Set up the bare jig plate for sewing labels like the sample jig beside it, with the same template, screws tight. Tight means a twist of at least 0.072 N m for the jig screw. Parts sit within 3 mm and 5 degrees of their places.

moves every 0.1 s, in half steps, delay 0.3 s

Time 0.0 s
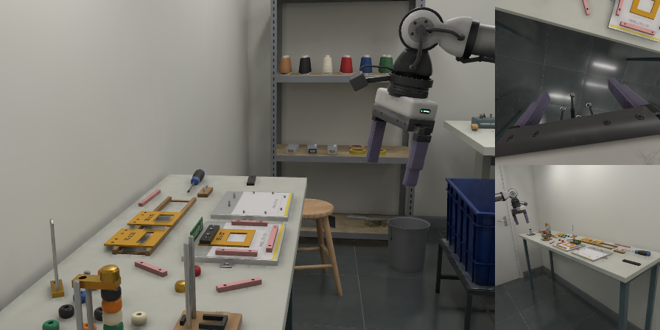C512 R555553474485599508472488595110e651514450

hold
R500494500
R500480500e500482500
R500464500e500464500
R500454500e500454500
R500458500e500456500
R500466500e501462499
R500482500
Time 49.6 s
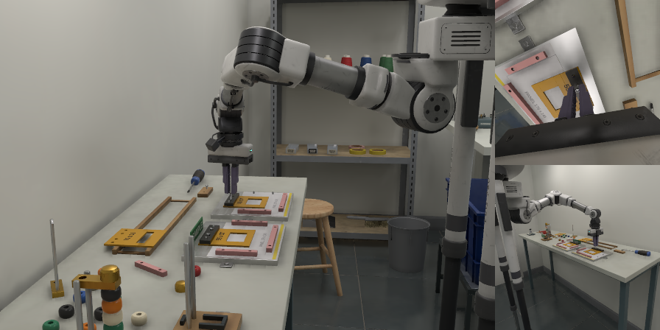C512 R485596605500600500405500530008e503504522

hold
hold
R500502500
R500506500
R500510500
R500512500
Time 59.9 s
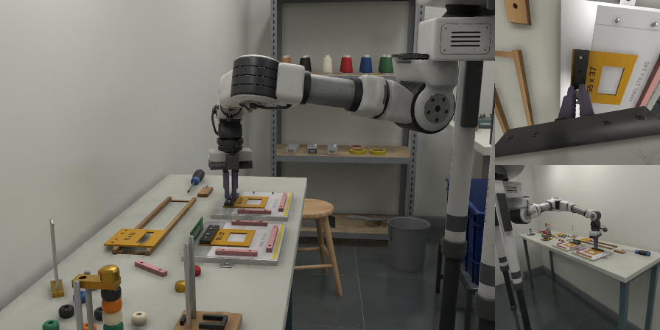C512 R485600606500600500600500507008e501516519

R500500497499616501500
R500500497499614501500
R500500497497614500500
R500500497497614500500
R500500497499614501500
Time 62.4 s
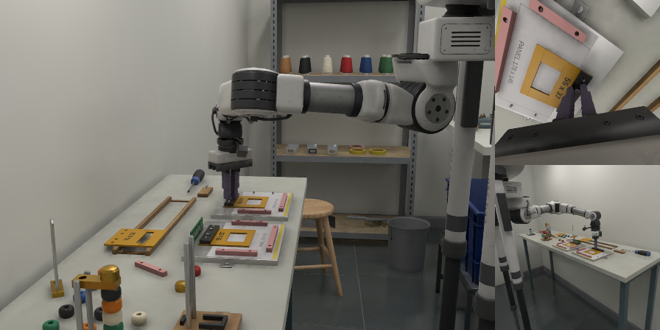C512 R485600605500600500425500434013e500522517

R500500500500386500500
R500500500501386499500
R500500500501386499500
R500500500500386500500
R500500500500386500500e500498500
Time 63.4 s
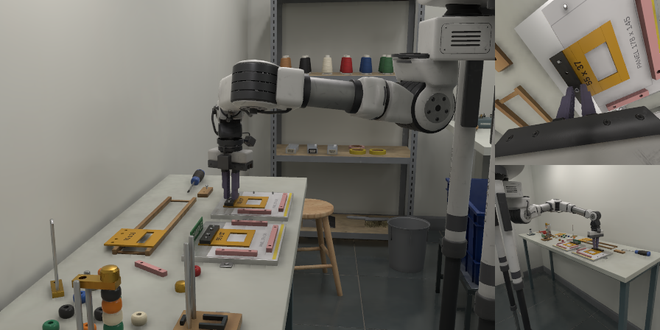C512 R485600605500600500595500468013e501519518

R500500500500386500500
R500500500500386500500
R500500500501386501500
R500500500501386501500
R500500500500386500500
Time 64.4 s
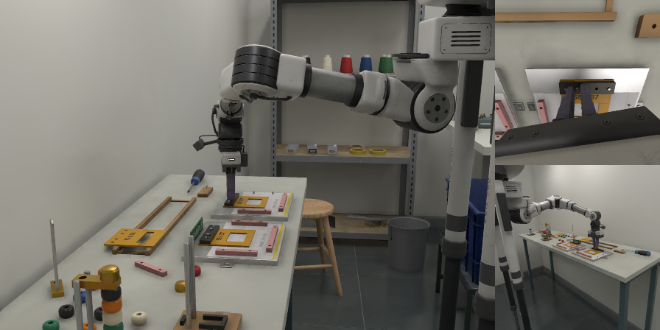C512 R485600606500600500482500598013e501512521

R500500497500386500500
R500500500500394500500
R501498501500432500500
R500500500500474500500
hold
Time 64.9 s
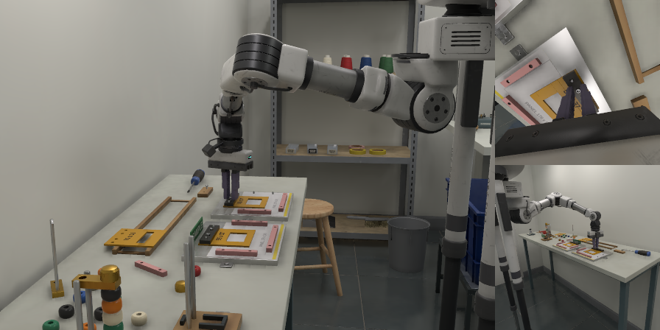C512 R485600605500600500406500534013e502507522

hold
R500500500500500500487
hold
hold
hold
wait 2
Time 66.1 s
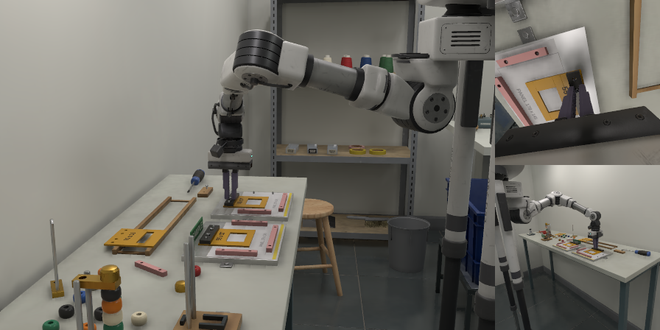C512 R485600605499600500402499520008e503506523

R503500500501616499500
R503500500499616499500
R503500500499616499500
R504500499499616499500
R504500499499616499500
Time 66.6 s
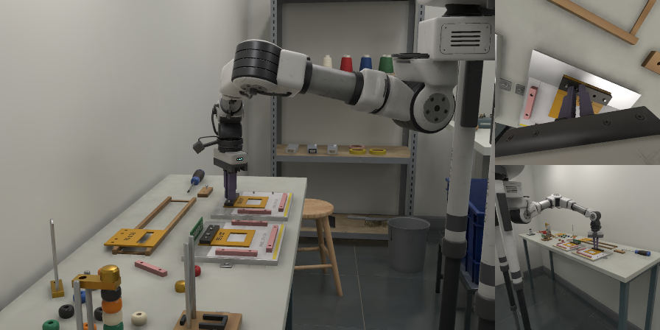C512 R485600605499600500463500593008e502510521

R504500499499616499500
R504500499499614499500
R503500497499614499500
R503500497499616499500
R503500497499616499500
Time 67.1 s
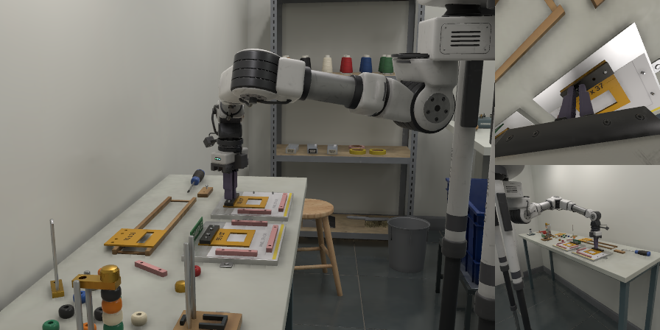C512 R485600606499600500562500579008e501514520

R503500497499616499500
R501500496499616499500
R501500496497616500500
R501500496499614501500
R501500496499614501500
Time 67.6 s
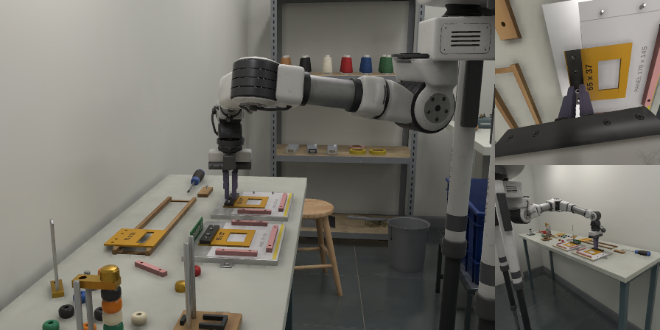C512 R485600606500600501599500486008e501517519

R500500497499616499500
R500500497499616499500
R500500497499614501500
R500500497499614501500
R499500499499614501500
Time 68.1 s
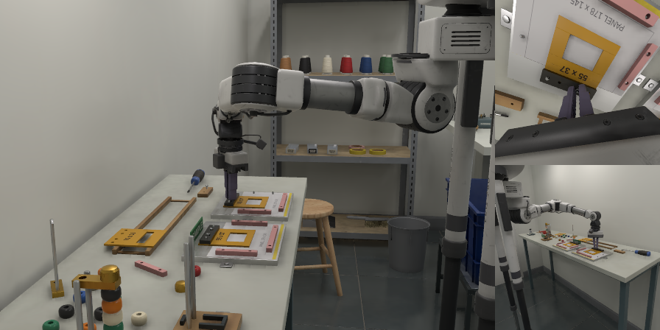C512 R486600606500600500537500407008e501520518

R499500499499614499500
R499500499500614500500
R499500499499614501500
R500500500499608501500
R500500500499568501500
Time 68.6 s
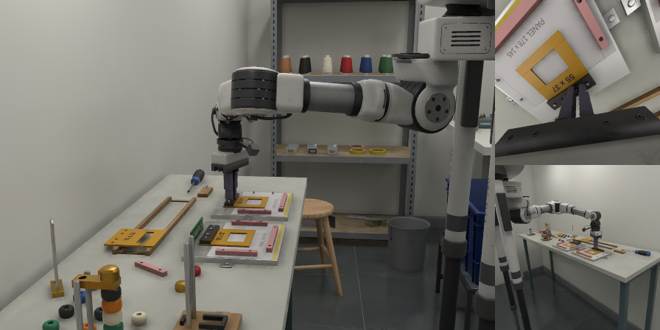C512 R486600605501600500439500421007e500522518

R500500500500526500500
hold
hold
R500500500500500500510
R500500500500500500505
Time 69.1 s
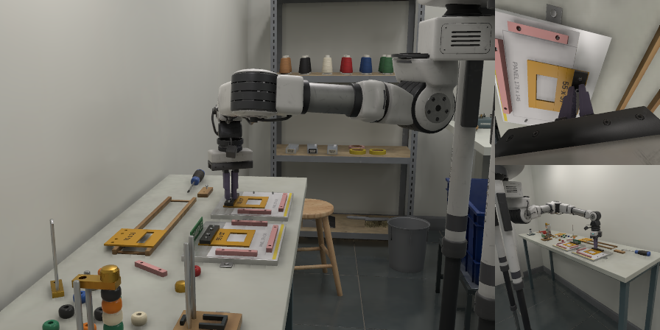C512 R485600605500600500404500471007e500523518

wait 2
R500500500500492500500
R500500500500454500500
R500500500500412500500
R500500500500390500500
R500500500500386500500
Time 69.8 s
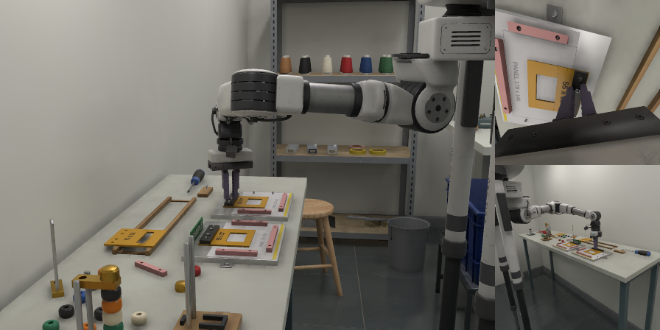C512 R485600605500600500405500469012e500523518

R500500500501386499500e500502500
R501500499501386499500
R501500499500384500500
R500500500500384500500
R500500500500386500500
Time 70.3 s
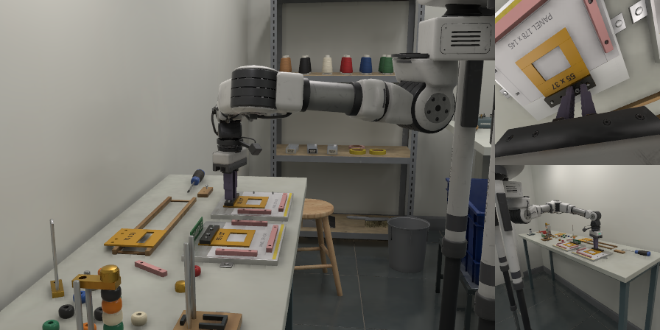C512 R485600605500600500467500405012e500521518

R500502500500386500500
R500500500500386500500
R500500500500386500500
R500500500501386501500
R500500500501386501500
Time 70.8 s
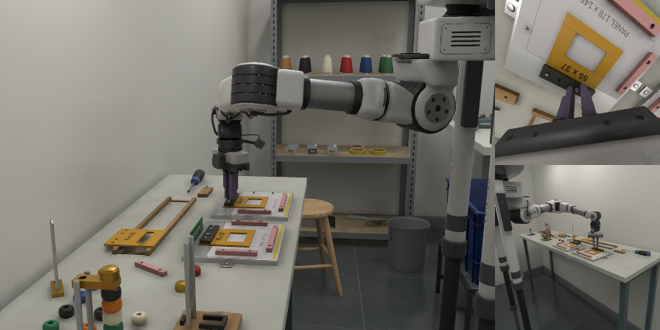C512 R485600605500600500566500425012e501520518

R500500500501386499500
R500500500501386499500
R500500500500384500500
R500500500500384500500
R500500500500386500500
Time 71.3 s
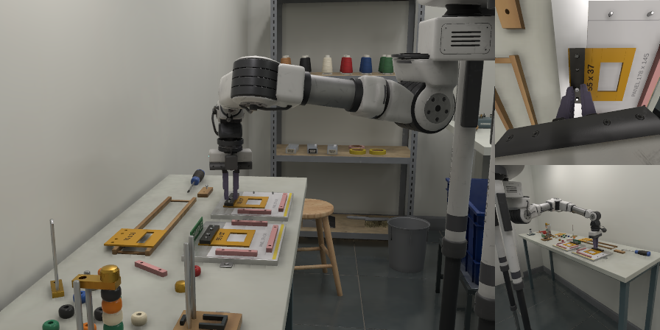C512 R485600605500600500598500518012e501517519

R500500500500386500500
R507500498500386497500e501492501
R516500498500386497500
R510498498500384500500
R500500500500384500500
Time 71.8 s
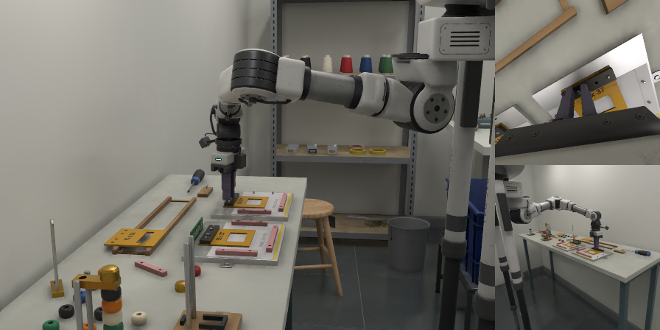C512 R483600606499600500533500594014e501513520

R500502500500386497500
R500500500501386499500
R500498500500386500500
R500500500500392500500
R499500501500432500500
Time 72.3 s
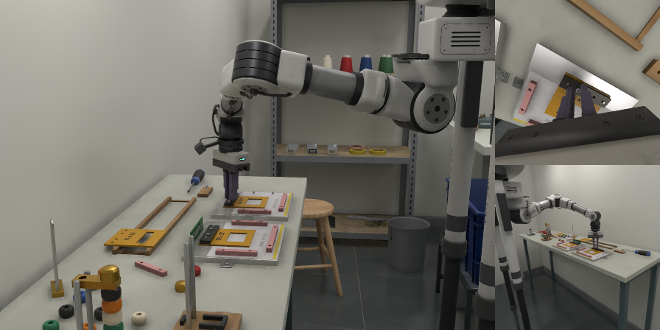C512 R486600605500600500435500576012e502510521

R500500500500474500500
hold
hold
R500500500500500500487
hold
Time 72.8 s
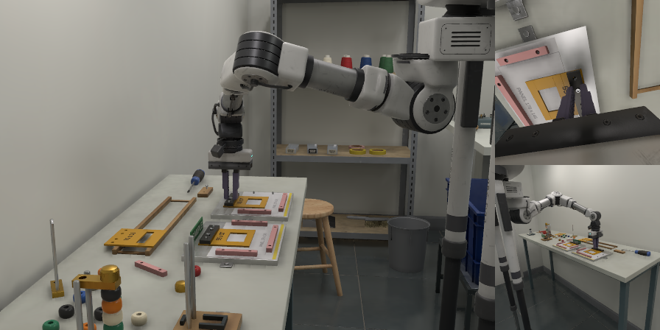C512 R485600605500600500401500514012e502506523

hold
hold
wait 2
R501500499500508500500
R501500499500548500500
R501500499499590499500
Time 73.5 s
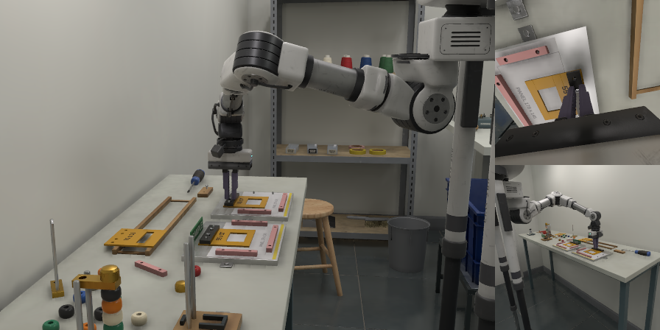C512 R485600605499600500401499514008e502506523

R503500500499610499500
R503500500499614499500
R503500500500616500500
R501500499500616500500
R501500499500616500500
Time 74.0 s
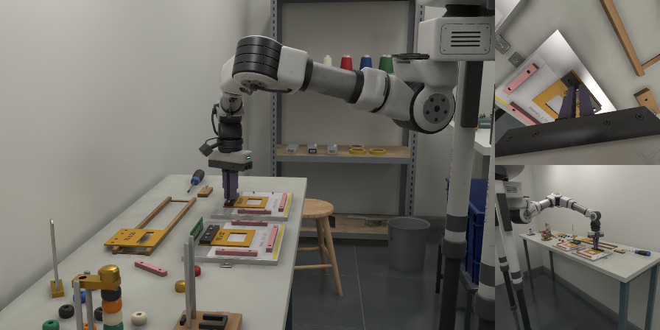C512 R485600605500600500421500562008e502509522

R501500499499616499500
R503500497499616499500
R503500497500616500500
R503500497500616500500
R503500497497616500500
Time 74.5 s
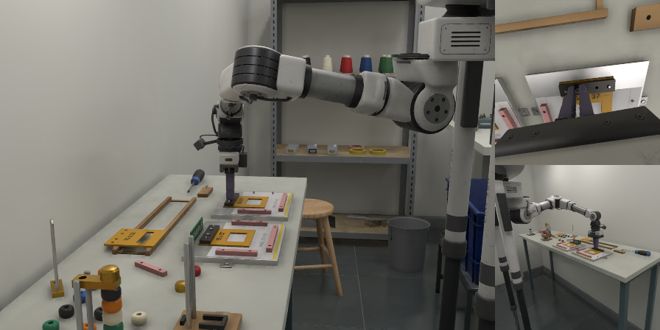C512 R485600606500600500514500599008e501513520

R503500497497616500500
R501500499499616499500
R501500499499616499500
R501500499500616500500
R501500499500614500500
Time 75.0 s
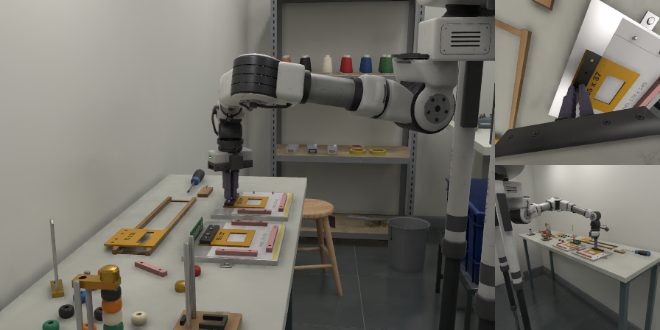C512 R485600606499600500593500537008e501516519

R500500497499614501500
R500500497499614501500
R500500497497616500500
R501500499497614500500
R501500499499614499500
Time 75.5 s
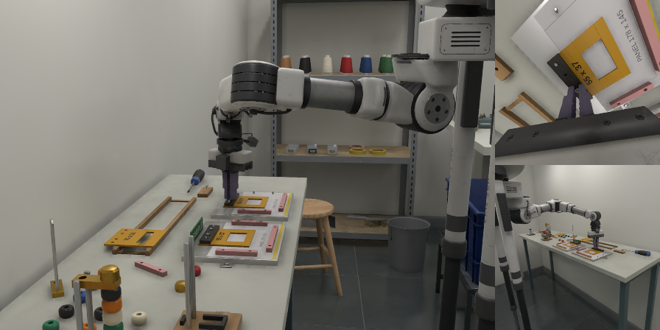C512 R485600606500600501579500439008e501519518

R501500499500614500500
R500500497500614500500
R500500497499614501500
R501500499497614500500
R501500499497614500500
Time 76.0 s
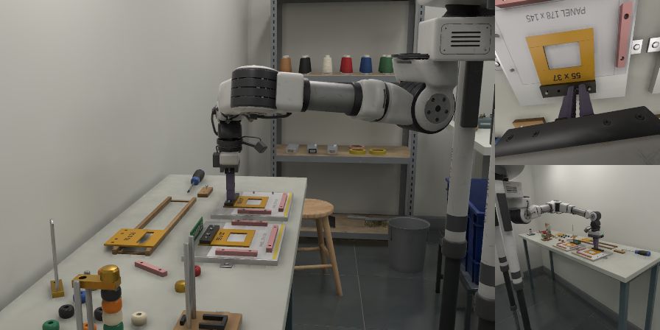C512 R485600606500600500486500401008e500521518

R501500499500608500500
R501500499500570500500
hold
hold
hold
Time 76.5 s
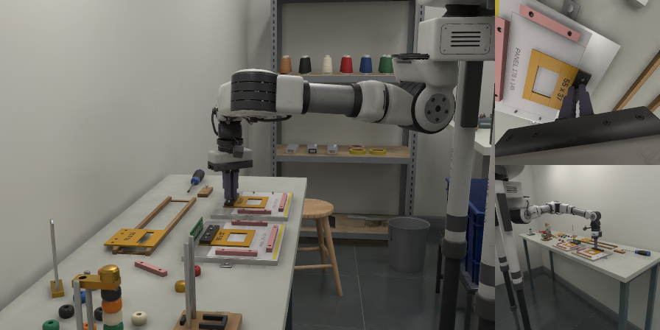C512 R485600606500600500408500460007e500523517

R501500499500500500510
R501500499500500500505
hold
hold
hold
hold
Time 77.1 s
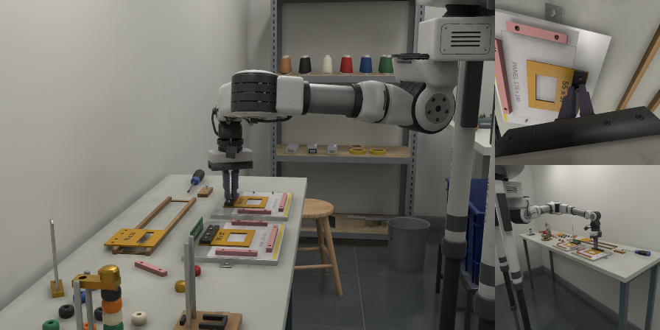C512 R485600605500600500404500472015e500523517

R500500500500474500500
R500500500500430500500
R500500500500398500500
R500500500500388500500
R500500500501386499500
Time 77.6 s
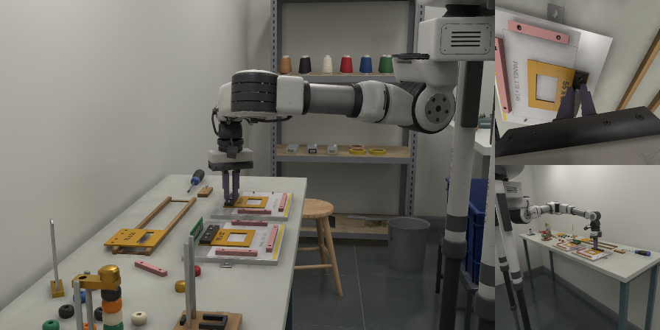C512 R485600605500600500406500465012e500523517

R504500499500386497500
R511500497500384497500
R518500498500384494500e500500500
R503498500501384499500e500500500
R500502500501386499500
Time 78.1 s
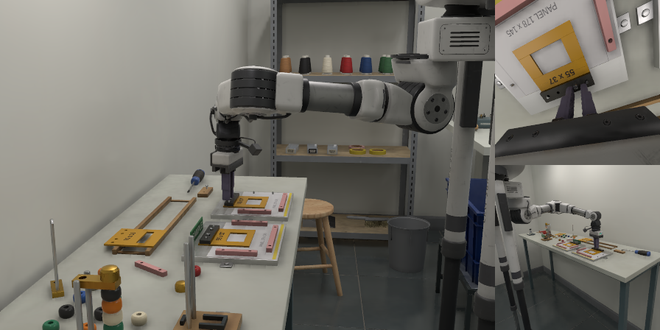C512 R483600606498600500477500403013e500521518

R500502500501386499500
R500500500500384500500
R500500500500384500500
R500500500500386500500
R499500499501386499500
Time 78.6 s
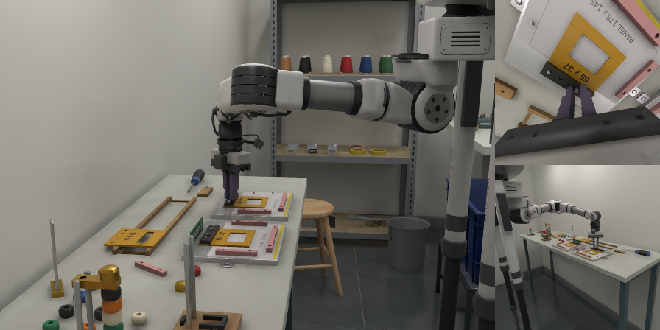C512 R486600605500600500573500431012e501520518

R499500499501386499500
R500500500500386500500
R500500500500386500500
R500500500500386500500
R500500500500386500500
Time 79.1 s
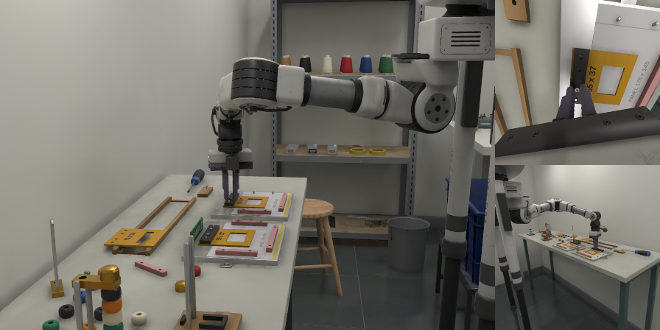C512 R485600605500600500596500529012e501517519

R504500499500386500500
R513500498500384497500
R518500498500384494500
R504498499500384497500
R500502500500386500500
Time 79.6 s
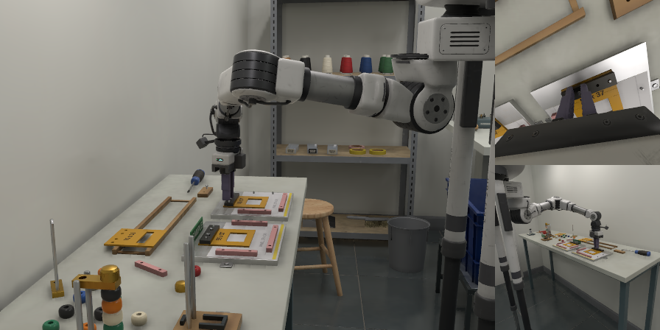C512 R483600606498600501524500597014e501514520

R500502500500386500500
R500498500500386500500e502490507
R500498500501384499500
R500500500501410499500
R500500500500454500500
